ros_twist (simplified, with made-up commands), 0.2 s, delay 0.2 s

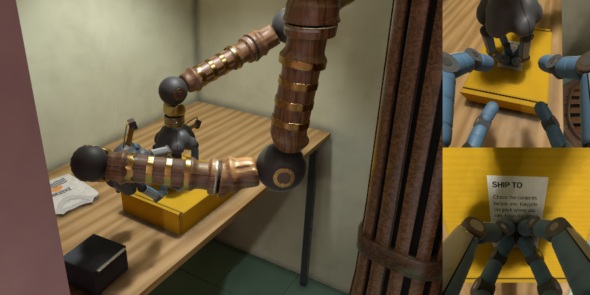R 568 199 91, 0 1 -100, -82 58 1, 14, tips 0 -17 179, 17 0 179, 0 17 179, -17 0 179. L 497 343 199, 32 -81 -50, -53 -59 61, 89, tips 0 54 179, 54 0 179, 0 -54 179, -55 0 178. Base. Camera -461 1039 829, 64 -64 -43, -71 -70 -1

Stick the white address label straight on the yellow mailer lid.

right_twist: {linear: {x: 0.000, y: -0.001, z: -0.009}, angular: {x: 0.00, y: 0.00, z: 0.00}}
right_gripper: {position: 0.015}
right_thumb: {thumb_x: 0.000, thumb_y: 0.000, thumb_z: 0.000}
right_index: {index_x: 0.000, index_y: 0.000, index_z: 0.000}
right_middle: {middle_x: 0.000, middle_y: 0.000, middle_z: 0.000}
right_ring: {ring_x: 0.000, ring_y: 0.000, ring_z: 0.000}
left_twist: {linear: {x: 0.000, y: 0.000, z: 0.000}, angular: {x: 0.00, y: 0.00, z: 0.00}}
left_gripper: {position: 0.089}
left_thumb: {thumb_x: 0.000, thumb_y: 0.000, thumb_z: 0.000}
left_index: {index_x: 0.000, index_y: 0.000, index_z: 0.000}
left_middle: {middle_x: 0.000, middle_y: 0.000, middle_z: 0.000}
left_ring: {ring_x: 0.000, ring_y: 0.000, ring_z: 0.000}
cmd_vel: {linear: {x: 0.000, y: 0.000}, angular: {z: 0.00}}
